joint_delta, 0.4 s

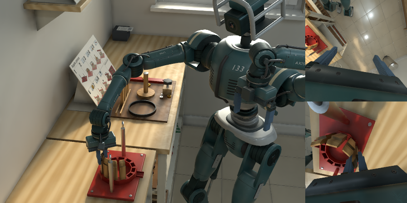R joints 85 20 -109 54 -81 70 -42, 596 -177 97, 1 1 -100, 97 -25 0, 13. L joints -3 128 30 108 135 -98 33, 334 319 479, 0 0 -100, 0 100 0, 110. Torso joints 457. Base. Camera 1185 964 1158, -51 -69 -52, -81 59 1

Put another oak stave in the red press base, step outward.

R496498499497499497500515 B500500500
